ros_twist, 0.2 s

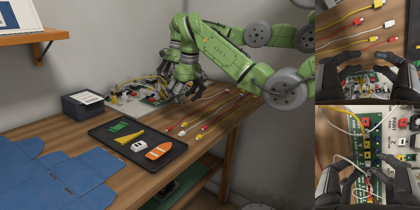R 598 31 73, 3 23 -97, 100 -3 2, 48, tips 18 -31 147, 18 33 147, -18 10 143, -18 -7 143. L 405 181 88, 11 -12 -99, 34 94 -7, 26, tips 18 21 131, 18 -21 131, -18 -21 131, -18 21 130. Base. Camera -28 831 416, 60 -69 -41, -75 -66 1

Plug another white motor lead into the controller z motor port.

right_twist: {linear: {x: -0.002, y: -0.004, z: -0.013}, angular: {x: 0.00, y: 0.00, z: 0.00}}
right_gripper: {position: 0.048}
right_thumb: {thumb_x: 0.000, thumb_y: 0.000, thumb_z: 0.000}
right_index: {index_x: 0.000, index_y: 0.000, index_z: 0.000}
right_middle: {middle_x: 0.000, middle_y: 0.000, middle_z: 0.000}
right_ring: {ring_x: 0.000, ring_y: 0.000, ring_z: 0.000}
left_twist: {linear: {x: 0.000, y: 0.000, z: 0.000}, angular: {x: 0.00, y: 0.00, z: 0.00}}
left_gripper: {position: 0.027}
left_thumb: {thumb_x: 0.000, thumb_y: 0.000, thumb_z: 0.000}
left_index: {index_x: 0.000, index_y: 0.000, index_z: 0.000}
left_middle: {middle_x: 0.000, middle_y: 0.000, middle_z: 0.000}
left_ring: {ring_x: 0.000, ring_y: 0.000, ring_z: 0.000}
cmd_vel: {linear: {x: 0.000, y: 0.000}, angular: {z: 0.00}}
